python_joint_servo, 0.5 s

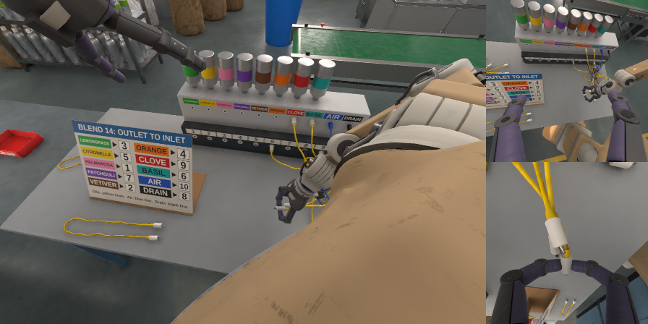R joints -8 81 -51 129 -20 -31 -36, 181 -336 84, 23 25 -94, -73 69 0, 10, tips 0 -14 130, 0 12 130. L joints 138 -10 -105 70 -35 42 -120, 365 -166 555, 11 -57 -82, -83 -51 25, 126, tips 0 75 146, 0 -74 147. Torso joints 662. Base. Head -45 52. Camera 67 -57 704, 43 -43 -79, -71 -71 0
right.servo_j([-0.146, 1.414, -0.891, 2.250, -0.349, -0.542, -0.623])
right.gripper.move(0.010)
right.move_thumb(0.000, -0.014, 0.130)
right.move_index(0.000, 0.012, 0.130)
left.servo_j([2.409, -0.180, -1.832, 1.228, -0.619, 0.727, -2.094])
left.gripper.move(0.126)
left.move_thumb(0.000, 0.075, 0.146)
left.move_index(0.000, -0.074, 0.147)
torso.move(0.662)
base.move(0.000, 0.000, 0.000)
head.move(-0.785, 0.909)

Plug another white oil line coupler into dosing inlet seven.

right.servo_j([-0.146, 1.414, -0.891, 2.251, -0.350, -0.543, -0.621])
right.gripper.move(0.000)
right.move_thumb(0.000, -0.005, 0.124)
right.move_index(0.000, -0.002, 0.122)
